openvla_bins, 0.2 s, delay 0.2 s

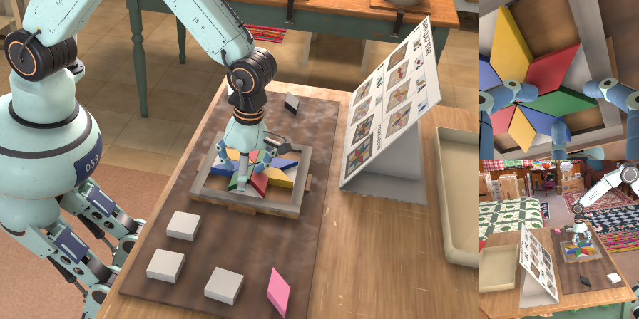R 8 31 1102, -6 77 64, -90 23 -36, 56, tips 0 -35 139, 35 19 143, -29 16 140. Base. Camera 750, 4 -79 -62

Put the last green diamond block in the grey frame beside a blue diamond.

128 128 128 128 128 128 132 128 131 125 128 128 128 126 130 129 128 128 128
